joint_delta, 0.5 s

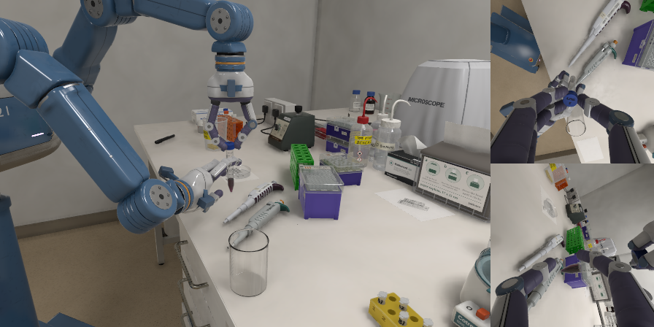R joints 115 -15 76 103 -74 -122, 631 117 1027, 11 98 -18, 35 13 93, 50, tips 0 -33 146, 12 14 147, -12 54 148. L joints 136 -12 58 9 -76 -147, 649 120 1119, -1 0 -100, 89 45 -1, 12, tips 0 15 145, 12 -14 146, -12 -15 146. Torso joints 740. Camera 919 -488 1311, -34 88 -34, 93 36 1

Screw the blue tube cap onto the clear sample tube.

R500500500500500500501t500500500i500501501m500500498 L500500499500500500489t500487495i500511496m500510496
